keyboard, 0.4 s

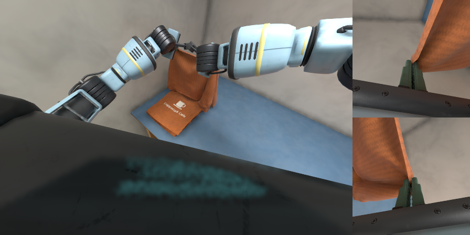R 163 293 515, 33 51 79, 35 -85 40, 5. L -3 293 665, 23 49 84, -34 85 -40, 2. Base. Head 14 54. Camera 1431, 0 81 58, 100 0 0

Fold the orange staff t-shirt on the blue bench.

R> a5 s6 z2 L> a5 s7 x1
